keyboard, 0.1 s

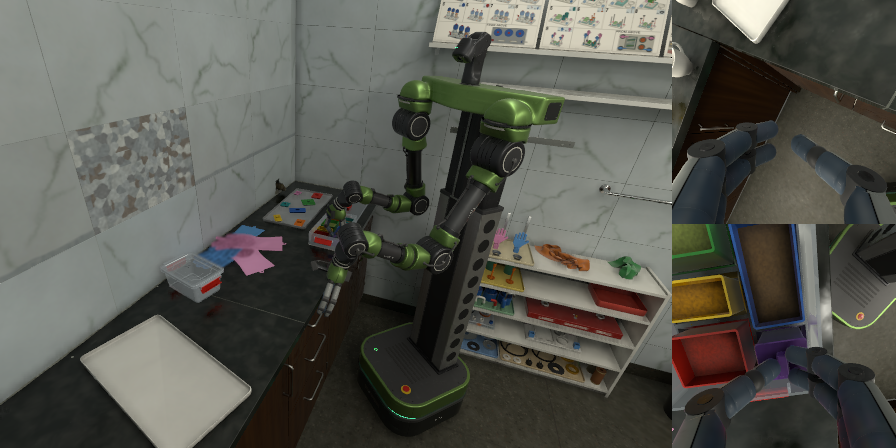R 43 797 1414, 1 100 -2, 92 -2 -38, 5, tips 0 -12 144, 12 10 146, -12 11 146. L 6 718 820, -29 84 -46, -7 47 88, 12, tips 0 15 145, 12 -14 147, -12 -14 146. Base. Camera 866, 3 46 89, 100 -6 0

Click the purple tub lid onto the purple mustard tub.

R> r2 x1 thumb 0 -4 1 index 0 4 1 middle 0 3 1
